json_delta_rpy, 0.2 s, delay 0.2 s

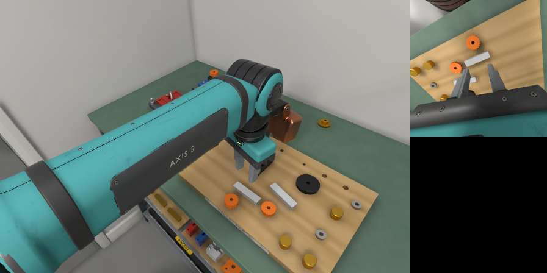R 614 129 113, 0 1 -100, 5 100 1, 37. Camera 359 -126 560, 38 63 -68, 81 -58 -8

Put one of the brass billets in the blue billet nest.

{"arm": {"position": {"x": -5.7, "y": -44.2, "z": -12.0}}}
